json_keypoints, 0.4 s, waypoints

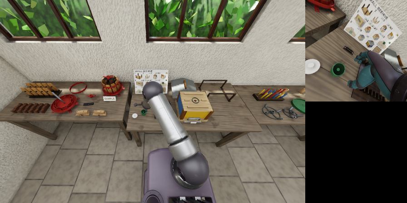R 621 216 879, 0 0 -100, 100 0 0, 70, tips 15 4 124, 24 89 126, 6 89 125, -10 40 66, -21 39 60. Base. Head 0 52. Camera 19 155 1759, 61 0 -79, 0 -100 0
{"arm": {"points": [621.1, 216.4, 999.1, 576.0, 216.4, 879.2, 665.5, 216.2, 879.0], "thumb": [14.7, 4.3, 124.2], "index": [24.2, 89.1, 125.8], "middle": [6.0, 88.6, 125.5], "ring": [-9.9, 39.8, 66.0], "little": [-21.4, 38.8, 59.7]}, "base": [0.0, 0.0, 0.000], "head": [0.000, 0.908]}

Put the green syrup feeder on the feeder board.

{"arm": {"points": [618.3, 256.6, 949.3, 573.9, 256.5, 829.2, 663.1, 256.4, 829.4], "thumb": [14.8, 4.3, 123.9], "index": [24.2, 89.3, 125.8], "middle": [6.9, 88.8, 125.5], "ring": [-10.0, 40.1, 66.1], "little": [-20.3, 38.3, 58.4]}, "base": [0.7, 0.2, 0.000], "head": [0.003, 0.915]}
